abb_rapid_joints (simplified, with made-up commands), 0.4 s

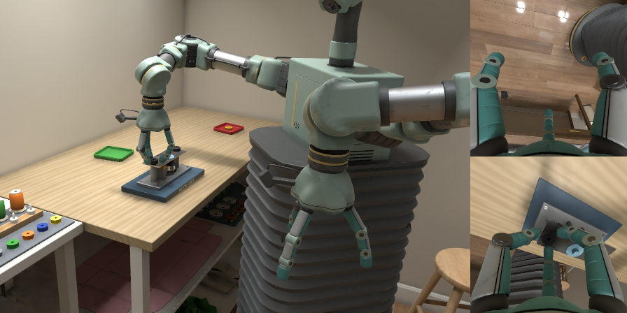R joints 101 43 -103 111 -114 99 -9, 465 -203 106, 0 0 -100, -70 -71 0, 32, tips 0 -24 146, 21 12 146, -21 12 146. L joints 15 112 -14 132 -100 93 -84, 280 428 175, 0 0 -100, 0 -100 0, 142, tips 0 82 147, 71 -41 147, -71 -41 147. Torso joints 304. Base. Camera 599 954 555, -29 -89 -35, -96 29 6
T_ROB_R: MoveAbsJ [101.5,42.9,-103.1,110.6,-114.4,98.9,-9.4], v10, fine, tool0;
T_ROB_R: g_MoveTo 32.1;
T_ROB_R: Set_thumb [0.0,-23.8,146.1];
T_ROB_R: Set_index [21.3,12.0,146.5];
T_ROB_R: Set_middle [-20.8,11.7,146.1];
T_ROB_L: MoveAbsJ [14.9,112.3,-13.6,131.6,-99.7,92.7,-83.6], v10, fine, tool0;
T_ROB_L: g_MoveTo 142.1;
T_ROB_L: Set_thumb [0.0,82.0,146.6];
T_ROB_L: Set_index [71.1,-41.1,146.5];
T_ROB_L: Set_middle [-71.1,-41.0,146.5];
Set_torso [303.8];
Set_base [0.0,0.0,0.0];

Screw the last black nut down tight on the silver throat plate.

T_ROB_R: MoveAbsJ [105.8,42.0,-109.2,110.8,-110.3,93.4,-67.6], v80, fine, tool0;
T_ROB_R: g_MoveTo 32.2;
T_ROB_R: Set_thumb [0.0,-23.9,146.1];
T_ROB_R: Set_index [20.7,11.3,146.6];
T_ROB_R: Set_middle [-20.4,11.2,146.1];
Set_base [0.1,-0.1,0.0];
